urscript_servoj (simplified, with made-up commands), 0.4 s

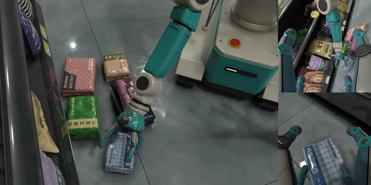R joints 54 -5 62 35 66 -7 29, 620 -317 97, 74 -14 -65, -59 -61 -54, 110, tips 0 -63 123, 61 0 124, 0 61 124, -60 0 123. L joints 62 61 -75 103 2 36 117, 421 72 416, -5 -100 -7, -96 6 -28, 126, tips 0 73 123, 73 0 123, 0 -73 123, -73 0 123. Torso joints 18. Camera 937 -217 835, -59 -12 -80, -29 95 8
right: servoj([0.9438, -0.0927, 1.0864, 0.6041, 1.1524, -0.1150, 0.5081])
right: rq_move(33)
right: set_thumb([0.000, -0.063, 0.123])
right: set_index([0.061, 0.000, 0.124])
right: set_middle([0.000, 0.061, 0.124])
right: set_ring([-0.060, 0.000, 0.123])
left: servoj([1.0743, 1.0571, -1.3147, 1.7975, 0.0299, 0.6243, 2.0440])
left: rq_move(0)
left: set_thumb([0.000, 0.073, 0.123])
left: set_index([0.073, 0.000, 0.123])
left: set_middle([0.000, -0.073, 0.123])
left: set_ring([-0.073, 0.000, 0.123])
set_torso([0.018])

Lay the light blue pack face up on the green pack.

right: servoj([0.8409, -0.1486, 0.7846, 0.7145, 1.5645, 0.1095, 0.4180])
right: rq_move(30)
right: set_thumb([0.000, -0.062, 0.123])
right: set_index([0.062, 0.000, 0.123])
right: set_middle([0.000, 0.063, 0.122])
right: set_ring([-0.062, 0.000, 0.122])
left: servoj([1.0751, 1.0583, -1.3142, 1.7997, 0.0300, 0.6231, 2.0444])
